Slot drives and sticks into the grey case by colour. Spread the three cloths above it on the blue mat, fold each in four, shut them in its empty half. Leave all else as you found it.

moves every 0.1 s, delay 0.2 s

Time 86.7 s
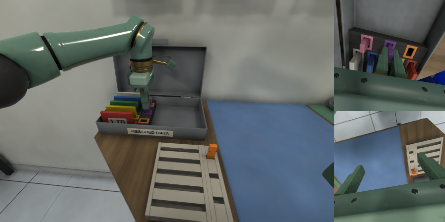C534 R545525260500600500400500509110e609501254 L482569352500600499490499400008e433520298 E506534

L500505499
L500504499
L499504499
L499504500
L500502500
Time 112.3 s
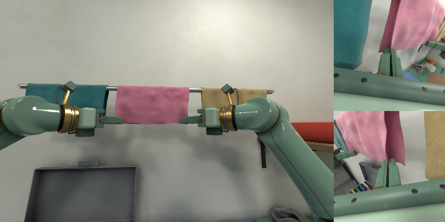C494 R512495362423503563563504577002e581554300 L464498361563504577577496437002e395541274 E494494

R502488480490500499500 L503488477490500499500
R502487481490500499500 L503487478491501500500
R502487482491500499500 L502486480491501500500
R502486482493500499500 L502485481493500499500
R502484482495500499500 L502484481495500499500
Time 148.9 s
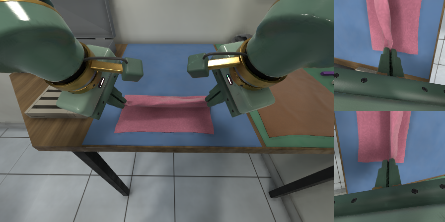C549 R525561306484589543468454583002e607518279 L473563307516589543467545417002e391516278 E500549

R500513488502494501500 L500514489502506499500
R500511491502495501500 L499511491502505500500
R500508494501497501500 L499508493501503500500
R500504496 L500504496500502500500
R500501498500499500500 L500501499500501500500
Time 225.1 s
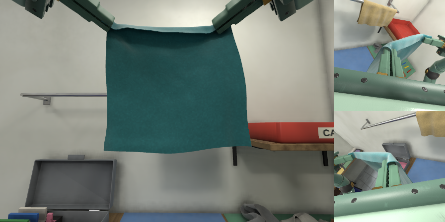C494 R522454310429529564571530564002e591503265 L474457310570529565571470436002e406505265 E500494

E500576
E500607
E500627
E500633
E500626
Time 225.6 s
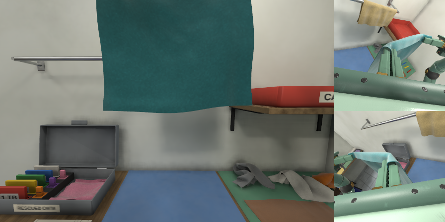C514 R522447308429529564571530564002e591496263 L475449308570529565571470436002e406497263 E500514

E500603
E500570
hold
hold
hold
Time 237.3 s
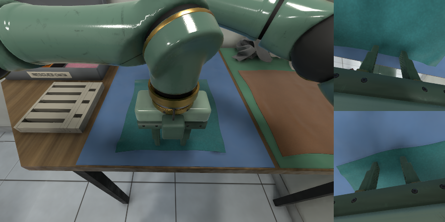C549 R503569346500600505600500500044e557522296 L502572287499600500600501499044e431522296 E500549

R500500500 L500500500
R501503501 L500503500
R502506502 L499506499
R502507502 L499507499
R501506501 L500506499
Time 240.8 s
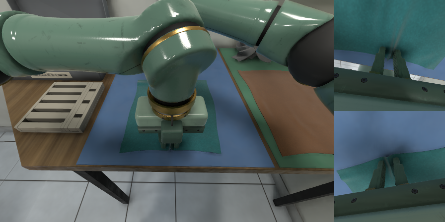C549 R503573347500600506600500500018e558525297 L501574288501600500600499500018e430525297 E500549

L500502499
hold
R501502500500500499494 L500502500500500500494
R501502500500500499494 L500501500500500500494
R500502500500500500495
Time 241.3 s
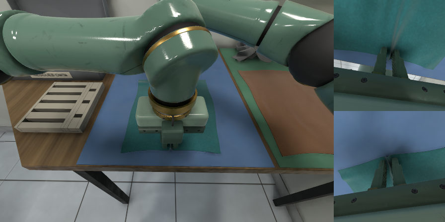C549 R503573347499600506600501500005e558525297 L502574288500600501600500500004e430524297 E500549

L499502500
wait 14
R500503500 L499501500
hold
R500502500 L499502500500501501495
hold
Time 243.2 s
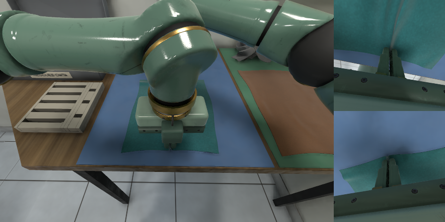C549 R503573347499600506600501499002e558525297 L502574288500600500600500500004e430524297 E500549

L499502500500500500500
hold
hold
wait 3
R499496499 L498496500
R497490498501499499500 L497489500500500501500
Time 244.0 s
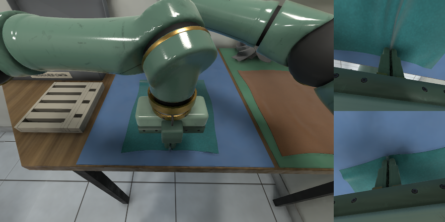C549 R503573347499600506600501499002e558525297 L502575288501600500600499500002e430525297 E500549

R495482497502499500500 L495482499500500502500
R493477497502500501500 L493478498499499502500
R490477499502500503500 L491477499499499503500
R487479500502500505500 L488478500500500505500
R485478499502500505500 L486478499500500505500
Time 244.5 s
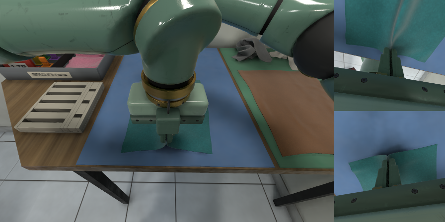C549 R500564346498600508600502500002e556519296 L498565288497600500600503500002e429517295 E500549

R484478499503500505500 L484478498500500505500
R483480500503500506500 L483480499500500506500
R483481500502500506500 L483480499500500506500
R482481499502501506500 L483481499500500506500
R481481499502501506500 L482481499500500506500
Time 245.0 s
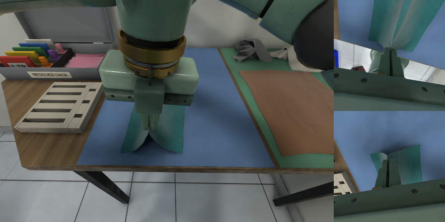C549 R491552346488598512599512500002e552515294 L489554287487599500599513500002e425506291 E500549

R483483500502500506500 L484483499500500506500
R486485500502500505500 L486485499500500505500
R489487499501500504500 L489487499500500504500
R492490499500500504500 L493490499500500504500
L497495499
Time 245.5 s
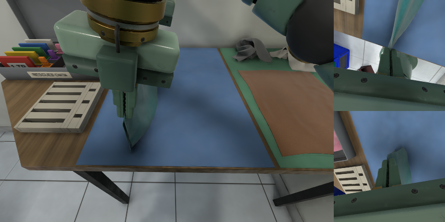C549 R483544346479596515598522500002e547513293 L481545288478597500597522500002e422497285 E500549

R500498500
hold
L500499499
hold
hold
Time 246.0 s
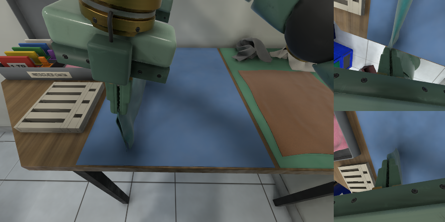C549 R482543346476596515597524500002e547512293 L480544288475597500597525500002e422496284 E500549

hold
hold
hold
hold
hold
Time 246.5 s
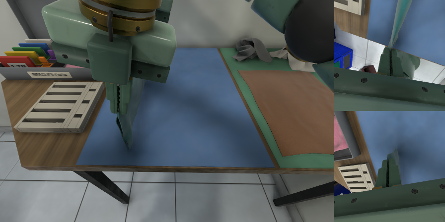C549 R482543346476596515597524500002e547512293 L480544288475597500597525500002e422496284 E500549

hold
hold
hold
hold
hold
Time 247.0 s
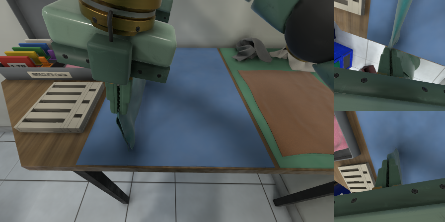C549 R482543346476596515597524500002e547512293 L480544288475597500597525500002e422496284 E500549

hold
hold
hold
hold
hold
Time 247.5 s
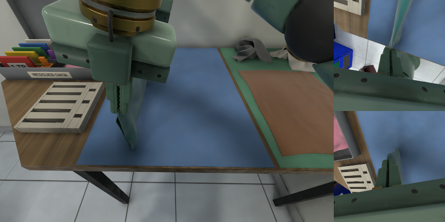C549 R482543346476596515597524500002e547512293 L480544288475597500597525500002e422496284 E500549

hold
hold
hold
R505500499500500501500 L504500499500500501500
R510501499500500502500 L510501499500500502500
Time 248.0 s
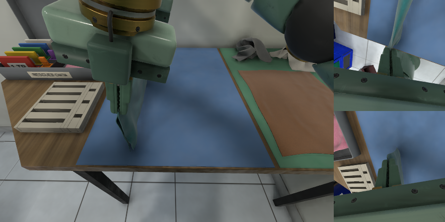C549 R482543346476596515597524500002e547512293 L480544288475597500597525500002e422496284 E500549

R515503499499500503500 L515503500500500502500
R518505499499500504500 L517506500500500503500
R517508499499499504500 L517509499501500504500
R517510499498499504500 L517511499501500504500
R516512499498500504500 L516512500500500503500
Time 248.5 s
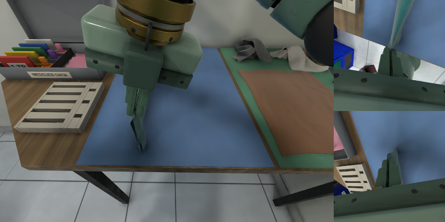C549 R490545346471595514596529500002e559516295 L488547288470595500595530500002e432496286 E500549

R515514499499500504500 L516514500500500504500
R515514499499499504500 L516514499500500504500
R515514499498499504500 L515513499500500503500
R514513499498499504500 L514513499500500503500
R514513500499499504500 L514514500500500504500
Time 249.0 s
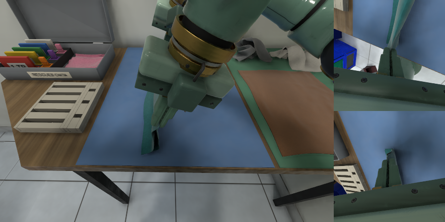C549 R498553346464593511593536500002e571524296 L497554288463593500593537500002e445499288 E500549

R514514500499500504500 L514514500501500504500
R514515499498500504500 L514514499501500504500
R514514499499499504500 L514514499500500504500
R514514499499499504500 L514515500500500503500
R514515499499500504500 L514515500500500503500
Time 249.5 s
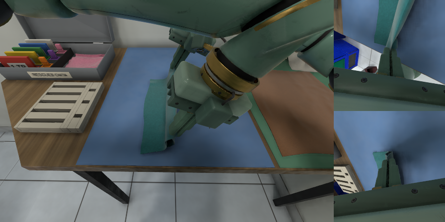C549 R506561346457590509590543500002e581532295 L505563288456590500590544500002e457502288 E500549

R513515499499500504500 L513514499500500504500
R512513499499499503500 L512513499501500503500
R511511499499499502500 L510512499501500502500
R508509499499499502500e506511497 L508509499
R506506500e503509498 L506506500500500501500
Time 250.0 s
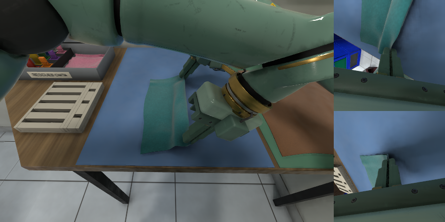C549 R513569346451587507587549500002e589540292 L512570288451587500587549501002e468507286 E500549

R503503500 L503503500
L501501499
hold
hold
R500499499500500500512 L500499499500500500512
hold
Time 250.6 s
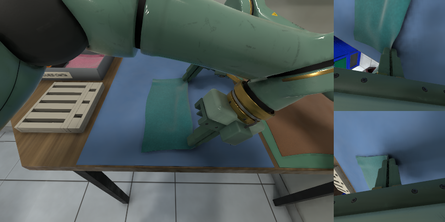C549 R515571347450587506587550501002e590542292 L513573288450587500587550500002e470509286 E500549

hold
hold
R501500499 L501498500
R506494499 L506493499
R512487499499501500506 L510487499500500499505
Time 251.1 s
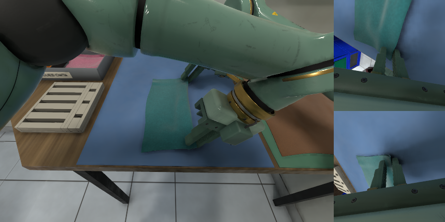C549 R515571346450586506587550501014e590542292 L514572288450587500587550500014e471509286 E500549

R511480499498503499500 L508482499501497497500
R506478498497506497508 L502480499503494495503
R502482494496509496500 L493484499504491493500e479498509
R501486489495511496510 L485489499505488492500e466503515
R501490486494512496500 L478493500505487491500
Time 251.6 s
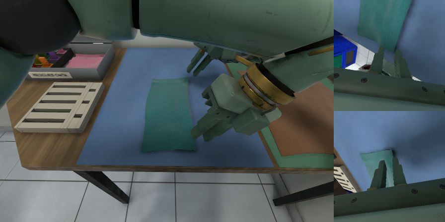C549 R519562345454588506588547491019e591536291 L515564288457590499590543510022e467505286 E500549

R501490484494513495500 L474493499504488491504
R501492482494512495500 L473494499504488491500
R501494481494512495504 L474497499505487491500
R501497482494513496500 L479499499504487492500
R501498483494513497500 L483499500503487493504
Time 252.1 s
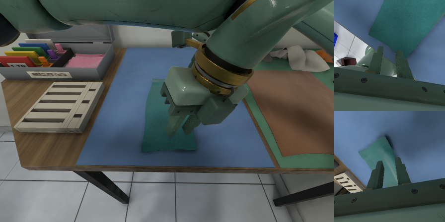C549 R520557336463593506586537465028e593531290 L502561287474597499590524535026e444508293 E500549

R501499483495513497500 L486500500503486494500
R500500484496514497503 L487500499502485495500
R500500484495515497500 L487500498501485495500
R499500485495514498500 L487501499501485495503
R499501484496514498500 L487501499501485495500
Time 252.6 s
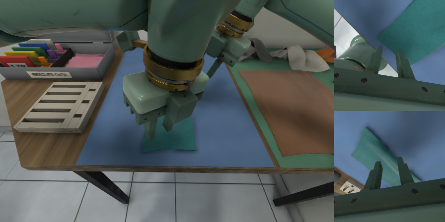C549 R520557327470595506575528440031e595531289 L494561287487599499579512560030e430515295 E500549

R499501483496514498503 L489501499501485495500
R499501483495515498500 L490502499501484495500
R498502483495515497500 L490502500502484495500
R498503481495514497500 L491502500502485496500
R498503480496514498500 L492503499501485496504
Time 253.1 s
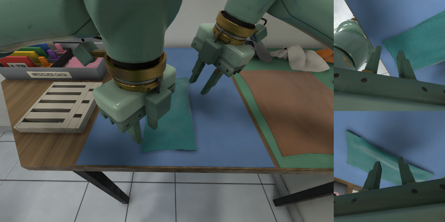C549 R520558319476597506555519419034e595531289 L488562287497600499559502581033e419522294 E500549

R498503480496515498500 L494503499501485495500
R497503479495515498504 L496503500502485495503
R497503477495514497500 L497503500502485495500
R497504476496514497500 L499504500501485495500
R495507473497514498500 L502506499500485496500
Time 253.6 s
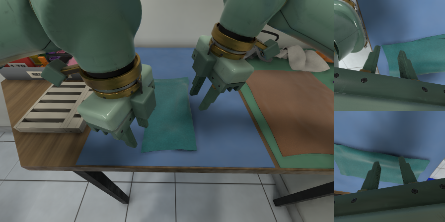C549 R518561307482598504531510405038e594533290 L485564288507600503532495595038e412529293 E500549

R494510470497514498500 L504509498499486497500
R493512470497513498500 L506511498499487498500
R492513471498512498500 L507511499499488499500
R493510477498509498500 L507509499499491499500
R495507483498506499500 L505506499499494499500
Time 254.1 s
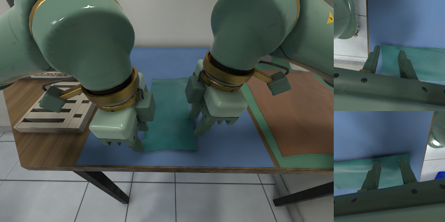C549 R515567292486599504505505400038e590538292 L487569287511599504506496600038e413536294 E500549

R497504490 L502503499500497499500
R500501497500501500500
hold
hold
L500500499
R499503498500500499500 L501503497500500501500
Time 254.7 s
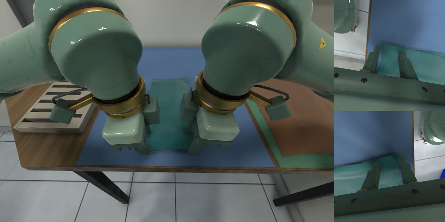C549 R514569288487599503499503400038e588540293 L488571287512599504500496600038e414538294 E500549

R498506497500500498500 L502506496499499502500
R499507498500499498500 L502507496
R499507499 L501506498
R499505499500500500500 L500504499
R500502499 L500503499
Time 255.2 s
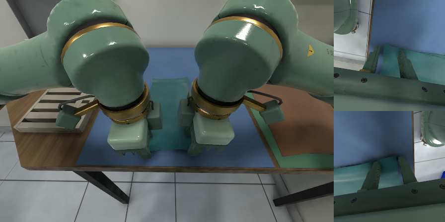C549 R513572287490599503500503400038e587541293 L489574286510599503499497600038e415540295 E500549

R500501499
hold
R500501500
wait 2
R500501500500500500495 L500502500500500500495
R500501501501500500500 L500501501501500500500
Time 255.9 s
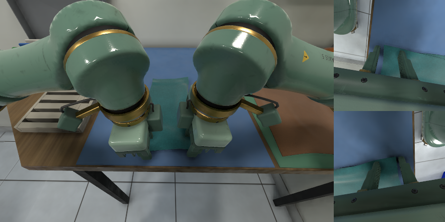C549 R513573287490599503500503400038e587541293 L489574286511599504499496600038e415540295 E500549

R500501502501500500494 L500501502501500500493
R500501503501500500500 L500502503
R500502503501500500493 L500501503501500500493
R500501504 L500501504
R500501504502500500495 L500501503501500500496
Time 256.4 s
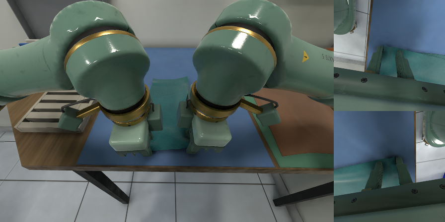C549 R513573288490599505500505400022e587541293 L489574287511599506499494600021e415539295 E500549

R500501504 L500501504502500500500
R500502504502500500494 L500501503502500500495
R500502504503500500500 L500501504502500500500
R500501504503500500494 L500502504502500500494
R500501506502500500494 L500501505502500500494
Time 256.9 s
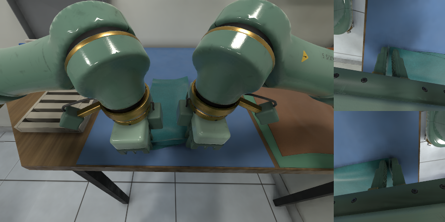C549 R513573290490599508500508400012e587540293 L489574289511599508500492600012e415539295 E500549

R501502505 L499501505
hold
L500502501
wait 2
R500501502500501503500 L501500501497500501500
R500500502499501506500 L503498502494500503500
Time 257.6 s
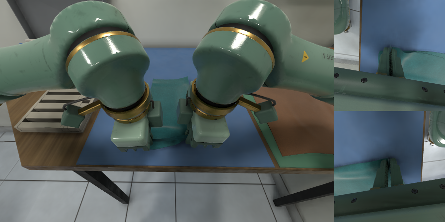C549 R513573291490599509500510400007e587540293 L489574290511599510500490600003e415538295 E500549

R501500501499501506500 L507498502492500504500
R501500500498500505500 L509499500491500504500
L506500500493500502500
R500501500 L502501500496500500500
hold
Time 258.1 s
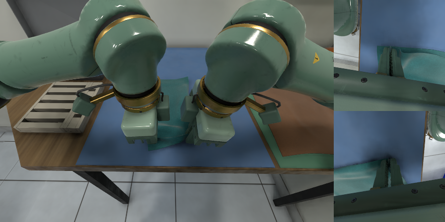C549 R513572291481598507499507400007e591544291 L492574290505600497500503600003e420537296 E500549

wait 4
L500501499
L500501499500500500509
hold
hold
hold
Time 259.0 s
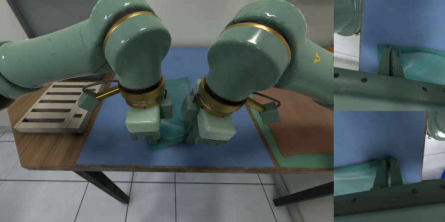C549 R513572291481598507499507400007e591544291 L492574290505600495500505600012e420538296 E500549

L500501501500500500507
hold
L500501500500500500508
hold
L500501500500500500506
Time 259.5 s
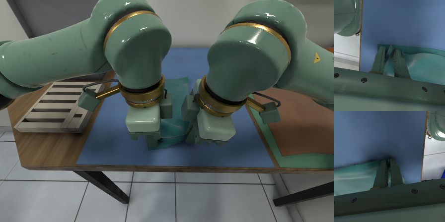C549 R513572291481598507499507400007e591544291 L492574290505600495500505600026e420538296 E500549

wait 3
L500501500
L500501498
L500501496
L500501494
L500501493501500501500
